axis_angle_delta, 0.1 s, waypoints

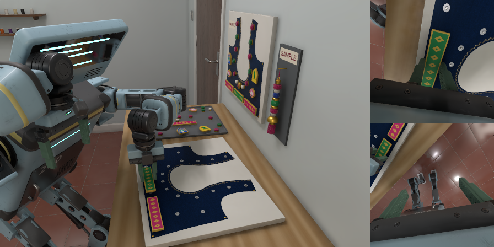R 332 -153 249, 0 0 -100, 0 -100 0, 110. L 431 47 51, 0 0 -100, 82 57 0, 31. Base. Camera 811 -576 590, -33 84 -43, 93 36 -1

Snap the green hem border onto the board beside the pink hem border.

right position: 0.0 0.0 0.0
left position: -0.1 0.1 -0.7; rotation: -0.56 -0.80 0.23 0.1; gripper: 0.1
base: 0.0 0.0 0.0
